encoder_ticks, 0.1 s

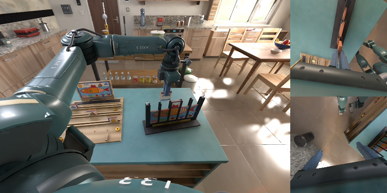R joints 135 60 -99 120 -55 104 -117, 320 -240 417, 0 0 -100, 0 100 0, 110. L joints 102 41 -99 92 -81 89 5, 500 203 257, 0 1 -100, -71 -71 0, 7. Torso joints 496. Base. Head 34 40. Camera 100 47 584, 63 43 -64, 56 -83 0
3585,2732,918,3416,1419,3236,714,110,3204,2519,927,3094,1121,3063,2102,7,496,0,0,2048,2438,2504

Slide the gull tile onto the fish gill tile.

3585,2732,919,3416,1419,3235,714,110,3201,2509,928,3086,1120,3060,2106,0,496,0,0,2048,2438,2504
